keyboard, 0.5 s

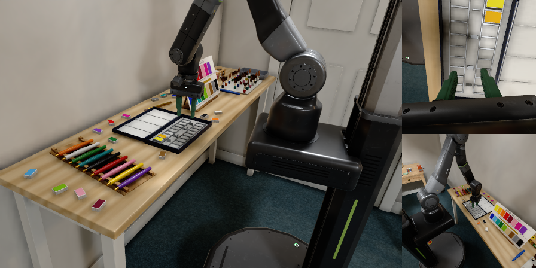R -26 422 996, -1 100 -1, -96 0 28, 41. Base. Camera 497, 3 45 89, 100 -7 0

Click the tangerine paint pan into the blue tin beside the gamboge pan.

> d85 f6 w81 q10
